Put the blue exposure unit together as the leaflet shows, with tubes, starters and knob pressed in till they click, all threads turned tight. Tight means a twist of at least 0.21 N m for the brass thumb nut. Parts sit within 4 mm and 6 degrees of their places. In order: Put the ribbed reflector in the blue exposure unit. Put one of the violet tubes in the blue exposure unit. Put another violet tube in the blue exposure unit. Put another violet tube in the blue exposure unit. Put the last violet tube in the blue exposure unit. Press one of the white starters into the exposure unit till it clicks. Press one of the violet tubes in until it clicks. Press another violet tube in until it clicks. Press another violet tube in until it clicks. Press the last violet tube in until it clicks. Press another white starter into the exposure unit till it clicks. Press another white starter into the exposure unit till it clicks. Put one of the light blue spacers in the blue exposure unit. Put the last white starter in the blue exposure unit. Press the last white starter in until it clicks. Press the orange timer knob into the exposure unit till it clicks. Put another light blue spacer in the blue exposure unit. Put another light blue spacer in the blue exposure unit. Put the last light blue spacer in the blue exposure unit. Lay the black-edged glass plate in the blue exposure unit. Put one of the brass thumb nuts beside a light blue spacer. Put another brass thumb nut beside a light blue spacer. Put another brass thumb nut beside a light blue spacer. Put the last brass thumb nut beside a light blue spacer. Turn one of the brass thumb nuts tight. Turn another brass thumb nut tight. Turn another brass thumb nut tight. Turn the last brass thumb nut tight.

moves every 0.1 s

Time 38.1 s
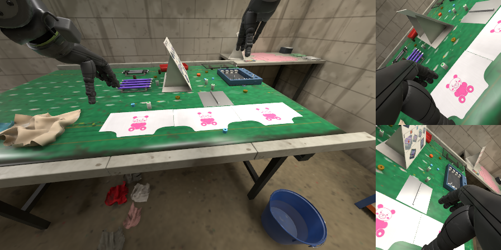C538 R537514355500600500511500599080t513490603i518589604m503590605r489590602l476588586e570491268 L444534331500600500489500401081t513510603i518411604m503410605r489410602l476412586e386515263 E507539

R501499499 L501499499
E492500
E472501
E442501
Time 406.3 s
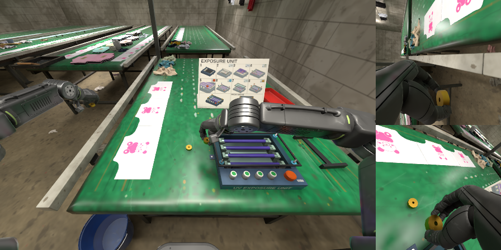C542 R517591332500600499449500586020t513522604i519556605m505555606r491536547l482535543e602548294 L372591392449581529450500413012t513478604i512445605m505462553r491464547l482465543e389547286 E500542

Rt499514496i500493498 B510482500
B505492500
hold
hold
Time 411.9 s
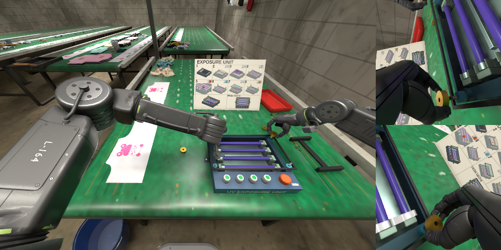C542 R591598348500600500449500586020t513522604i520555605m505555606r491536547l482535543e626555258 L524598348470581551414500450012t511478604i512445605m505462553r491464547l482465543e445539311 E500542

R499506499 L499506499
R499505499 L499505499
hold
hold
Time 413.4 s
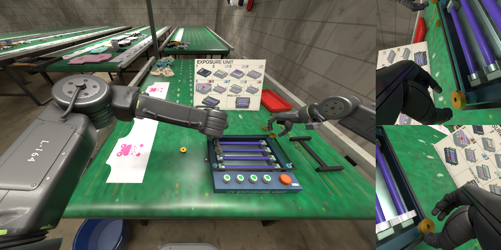C542 R591593349500600500449500586030t513518604i520560606m505560606r491536547l482535543e626554258 L526593350472583548414500450020t512483605i512440606m505462554r491464547l482465543e444537311 E500542

R499473499i500505500r500498506l501498505 L509476521470500483500m500502506r500501506l500502505
Rr500500503l500500503 L498484506467500480500m500500505r500501505
R499495499r500500503l500500503 L487489489469500481500m500500504l500500503
Rr500500502l500500501 L481493480475500484500l501500501
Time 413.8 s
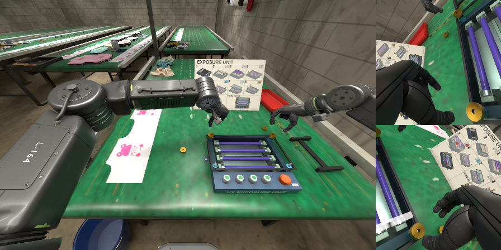C542 R591587348500600500449500586039t513513604i520565606m505566606r491535552l481533548e625552259 L527587353491598515414499449026t512487604i512435606m505464560r492466553l482467548e439541311 E500542

Rl501500501 L485496482484500490500r500500502l501500501
Rr500500502l501500501 L491499489492500495500
Ll500500501
Rr500500501l500500501 Ll500500501
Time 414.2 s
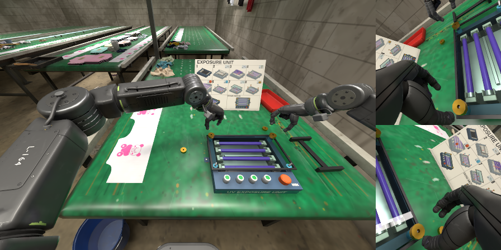C542 R592586349500600500449500586040t513513604i520565606m505566606r491535555l482533549e626552259 L524586348500600501414500450026t512487604i512435606m505464562r492466555l482467549e433544311 E500542

Rr500499501
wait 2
Lt501500500
Lt501502501i501496501m500500504
Lt500509501i503488501m499496519
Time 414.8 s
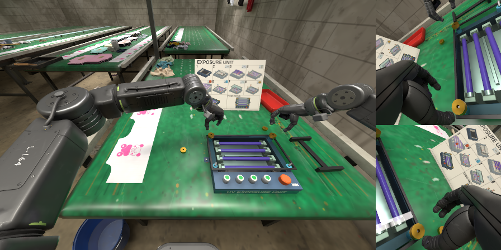C542 R592587349500600500449500586040t513513604i520565606m505566606r491534556l482533550e626552259 L524586348500600500414500450027t512488605i512434606m505464563r492466555l482467550e433544311 E500542

L499499499t500517500i504482500m499480536
Lt500520498i505482498m499454538
Lt500515498i505487498m501452525
Lm501466507
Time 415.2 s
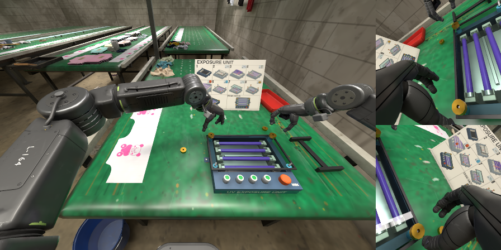C542 R592587349500600500449500586040t513513604i520565606m505566606r491534556l482533550e626552259 L524586348500600501414500450075t512507604i518413605m504427605r492466555l482467550e433544311 E500542

Lm501484500
hold
R499499501 L497499499500499500500t500498501i501503501m500504501
R503500511 L486500496500496500500t500493501i500508500m500512500
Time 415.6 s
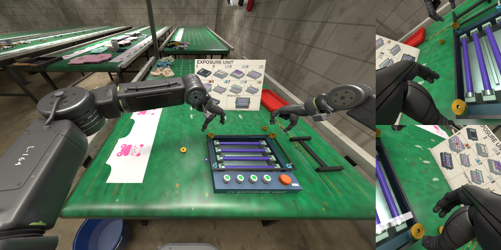C542 R592587349500600500449500586040t513513604i520565606m505566606r491534556l482533550e625552259 L524586348500600500414500449081t512510603i520413605m505412605r492466555l482467550e433544311 E500542

R508500523 L472501492500491499500t500489501i500511500
R514501539 L454503487500485499500t500489501i500509500m500511500e458493488
R518504551 L441505484499480500500i500510500m500512500e448491482
R520512556 L436511482499478500500t500496499i500511500m500511500
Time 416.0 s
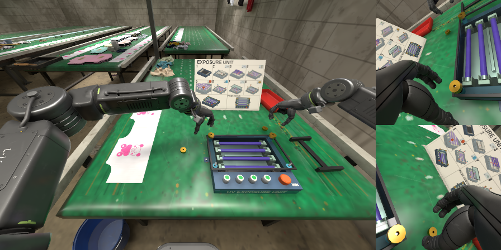C542 R596587360499600499449500586040t513513604i520565606m505566606r491534556l482533550e622552269 L511587345500600501422501437059t512497606i520425606m505427606r492466555l482467550e421542307 E500542

R520521553501501499500 L439519483499479500500t500496499m500505500
R515533539 L454532486499485500500t500493499i500503500m500503500
R509541523 L471542491t501500500
R504543510 L486545495t501497500i500503500m500504499
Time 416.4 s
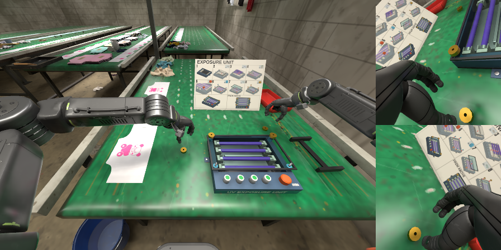C542 R602597375500600499450500586040t513513604i520565606m505566606r491534556l482533550e614555282 L495597340501600500436500423047t512492605i520433606m505434605r492466555l482467550e407546301 E500542

R502538503 L494540497t500499500i500501500m500501500
R500525500 L498526498t500496500
Lt500496500
Lt500496500
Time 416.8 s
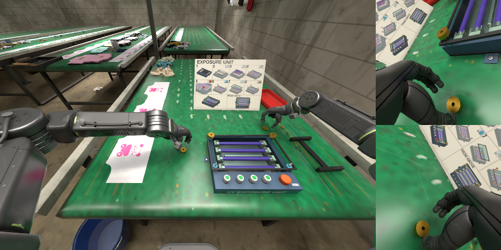C542 R602607376500600500450500587040t513513604i520565606m505566606r491534556l482533550e613559283 L493607340500600500436500423043t513490605i520434606m505435605r492466555l482467550e406552301 E500542

Lt500496499i500502499m500501499
L499500499t500491499i500505499m500504499r500500498l500500499
Lt500499500i501500500m500499500r500501501l500500501e500496500
Re499496501 Li500498500
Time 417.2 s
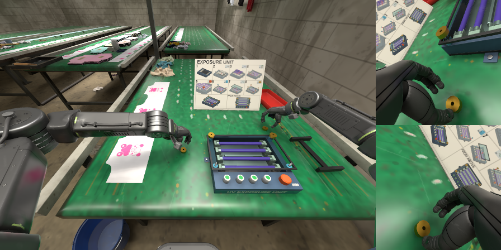C542 R602607376500600500450500587040t513513604i520565606m505566606r491534556l482533550e613559283 L493607340500600500436500423036t513485604i520436605m505436605r492466555l482467550e406551301 E500542

hold
hold
hold
hold
hold
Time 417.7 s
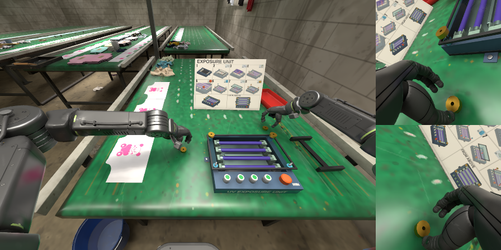C542 R602607376500600500450500587040t513513604i520565606m505566606r491534556l482533550e614558283 L493607340500600500436500423040t513487605i520434605m505434605r492467556l482467551e406550301 E500542

R499507499 L499508499
R498516499 L499516499
R498522499 L499522499
R498522499500499500500 L500522499
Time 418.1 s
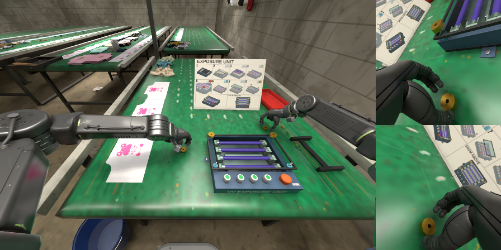C542 R602612376500600500450500587040t513513604i520565606m505566606r491534556l482533550e613559283 L493612340500600499436500423040t513487605i520434605m505434605r492467556l482467551e407553302 E500542

R499516498 L500516498
hold
L499502499501500500500
hold
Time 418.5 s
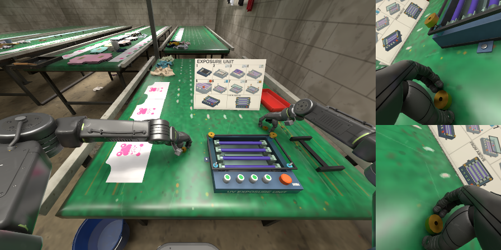C542 R602615376500600500449500586040t513513604i520565606m505566606r491534556l482533550e613561283 L494615340500600500436500423040t513487605i520434605m505434605r492467556l482467551e407555302 E500542

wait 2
Rt500505500i500494500m500494500 Lt500494500i500505500m500505500
hold
Lm500505500
Rt500504500i500494500m500494500 Lt500495500i500504500m500505500
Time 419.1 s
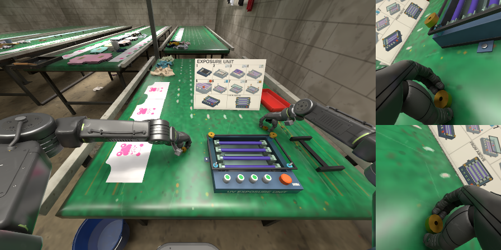C542 R602615376500600500449500586030t513517604i520560606m505560606r491534556l482533550e613561283 L494615340500600500436500423031t513482605i520439605m505439605r492467556l482467551e407555302 E500542

Rt500504500i500494500m500494500 Lt500495500i500504500m500505500
Ri500494500m500494500 Li500504500m500505500
Rt500504500i500494500m500494500 Lt500495500i500504500m500505500
Rt500502499i500498499m500498499 Lt500500499i500504501m501500500
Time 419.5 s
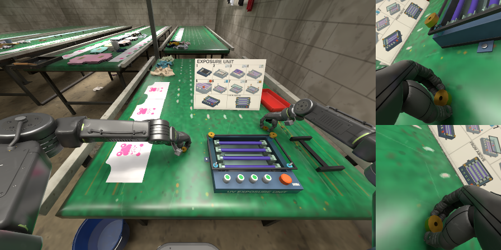C542 R602615376500600500449500586023t513519605i520555606m505555606r491534556l482533550e613561284 L494615340500600500436500423023t513479605i520443605m505444606r492467556l482467551e407555302 E500542

Rt500508498i499496498m500496498r500500499 Lt500497499i501500500m500501499l500500499
Rt501515496i499494498m500495497r500500497l501500498 Lt500491497i500502499m500504498r500499498
Rt501516496i499493498m500494497 Lt501484496i499504498m500507497r500500497l501500498
Rt501516496m500493497 Lt501484496i499506498m500507498l501500498
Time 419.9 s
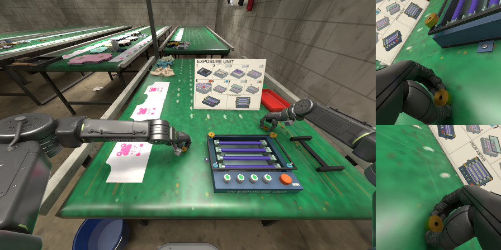C542 R602615376500600500449500586020t513521604i520554605m505554605r491534553l482533548e613561283 L494615340500600500436500423021t513477604i520443605m505444605r492466554l482467550e407555302 E500542

R499497499i499492498r500500498l501500498 L499498499i499507498r500500498
R499494499r500500498 L499495499t501487496m499508497r500500498l501500498
R499485499r500500498l500500498 L499485499r500500498
R499472499 L499471499r500500498l500500498
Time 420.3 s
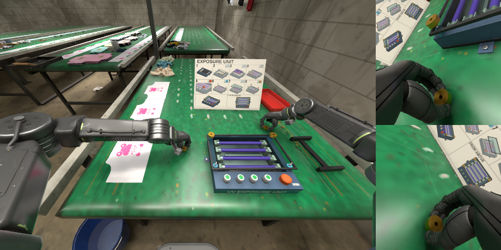C542 R602614376500600500449500586020t513521604i520553605m506554605r492533551l483533546e613561283 L493614340500600500436500423020t513476604i520443605m505444605r492466552l483467547e407555302 E500542

R499457499t502515496r500500498l500500498 L500456498e498475498
R499444498 L501443497m500506498r500500498l500500498e499467497
R497441489 L509440490e504465499
R494446474500499500500r500501498l500501499 L522448479
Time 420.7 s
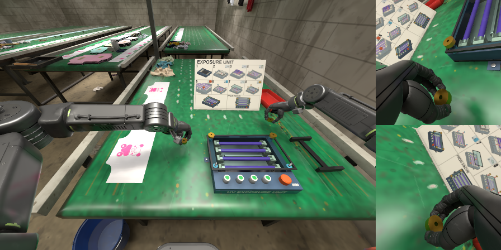C542 R602598375500600500449500586020t513521604i520553605m506554605r492533550l482533544e614555282 L494597339500600500436500423020t513476604i520443605m505445605r492467550l482467545e406545301 E500542

R492460456500497500500 L537464467t502487496r500499498l500499498
R490477440500495501500 L549480457
R488490430499494501500 L556493451e552487519
R486497425499494501500r500501499l500501499 L559500449e560491519
